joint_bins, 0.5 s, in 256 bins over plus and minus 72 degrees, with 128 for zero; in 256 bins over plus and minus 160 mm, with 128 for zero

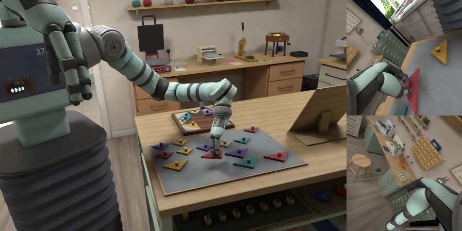R joints 122 48 -92 95 -116 87 -131, 503 -43 442, -1 0 -100, 100 0 -1, 81, tips 13 -10 103, 18 89 104, 3 90 105. L joints -9 44 19 99 110 -101 -34, 320 437 68, 0 0 -100, -55 83 0, 3, tips 12 -30 104, 20 -47 105, 5 -44 105. Torso joints 367. Base. Camera 830 -135 522, -73 57 -39, 64 77 -6

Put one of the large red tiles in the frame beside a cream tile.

128 128 128 128 128 128 128 255 128 128 128 128 128 128 128 128 128 105 109 150 149 87 153 170 0 128 128 128 128 128 128 128 128 128 128 128 128 128
